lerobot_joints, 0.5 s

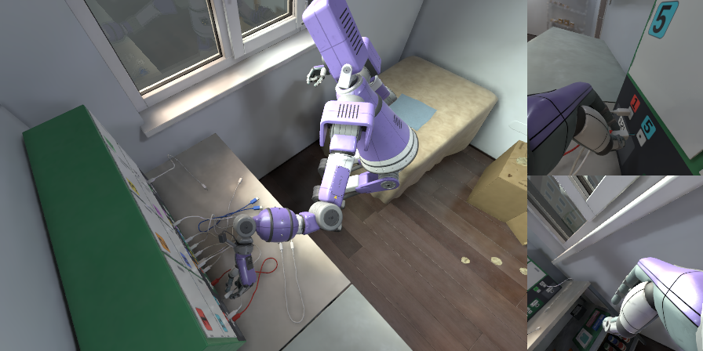R joints -9 16 62 136 111 -74 21, 278 -282 127, 22 91 -36, 97 -24 0, 13, tips 15 27 124, 15 66 125, 6 44 74, -10 41 66. L joints 26 61 32 82 -1 -89 132, 337 797 124, 42 64 -64, 84 -55 0, 1, tips 15 -36 125, 16 -60 126, 6 -45 64, -10 -42 57. Torso joints 342. Base. Camera 135 865 1006, 22 -50 -84, -95 -29 -7
{"right_j1.pos": -8.6, "right_j2.pos": 15.8, "right_j3.pos": 61.7, "right_j4.pos": 136.2, "right_j5.pos": 110.8, "right_j6.pos": -74.4, "right_j7.pos": 20.9, "right_grip.pos": 13, "right_thumb_x.pos": 15.0, "right_thumb_y.pos": 27.3, "right_thumb_z.pos": 124.4, "right_index_x.pos": 15.0, "right_index_y.pos": 66.2, "right_index_z.pos": 125.0, "right_middle_x.pos": 6.1, "right_middle_y.pos": 43.7, "right_middle_z.pos": 74.5, "right_ring_x.pos": -10.4, "right_ring_y.pos": 40.6, "right_ring_z.pos": 66.1, "left_j1.pos": 26.2, "left_j2.pos": 61.3, "left_j3.pos": 32.1, "left_j4.pos": 81.7, "left_j5.pos": -0.5, "left_j6.pos": -89.1, "left_j7.pos": 132.2, "left_grip.pos": 1, "left_thumb_x.pos": 15.1, "left_thumb_y.pos": -36.4, "left_thumb_z.pos": 124.6, "left_index_x.pos": 15.6, "left_index_y.pos": -59.6, "left_index_z.pos": 125.6, "left_middle_x.pos": 6.2, "left_middle_y.pos": -45.0, "left_middle_z.pos": 63.8, "left_ring_x.pos": -10.1, "left_ring_y.pos": -42.2, "left_ring_z.pos": 57.1, "t1.pos": 342.2, "forward.pos": 0.0, "left.pos": 0.0, "turn_left.pos": 0.0}

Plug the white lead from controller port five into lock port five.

{"right_j1.pos": -8.6, "right_j2.pos": 15.8, "right_j3.pos": 61.7, "right_j4.pos": 136.2, "right_j5.pos": 110.8, "right_j6.pos": -74.4, "right_j7.pos": 20.9, "right_grip.pos": 13, "right_thumb_x.pos": 14.8, "right_thumb_y.pos": 27.1, "right_thumb_z.pos": 123.8, "right_index_x.pos": 15.1, "right_index_y.pos": 66.6, "right_index_z.pos": 125.1, "right_middle_x.pos": 5.7, "right_middle_y.pos": 43.1, "right_middle_z.pos": 74.1, "right_ring_x.pos": -10.4, "right_ring_y.pos": 40.6, "right_ring_z.pos": 66.2, "left_j1.pos": 28.5, "left_j2.pos": 62.4, "left_j3.pos": 29.1, "left_j4.pos": 79.1, "left_j5.pos": -0.2, "left_j6.pos": -87.5, "left_j7.pos": 131.9, "left_grip.pos": 0, "left_thumb_x.pos": 15.4, "left_thumb_y.pos": -44.2, "left_thumb_z.pos": 122.4, "left_index_x.pos": 16.6, "left_index_y.pos": -52.2, "left_index_z.pos": 123.1, "left_middle_x.pos": 6.8, "left_middle_y.pos": -44.1, "left_middle_z.pos": 65.2, "left_ring_x.pos": -10.1, "left_ring_y.pos": -42.6, "left_ring_z.pos": 56.8, "t1.pos": 342.2, "forward.pos": 0.0, "left.pos": 0.0, "turn_left.pos": 0.0}
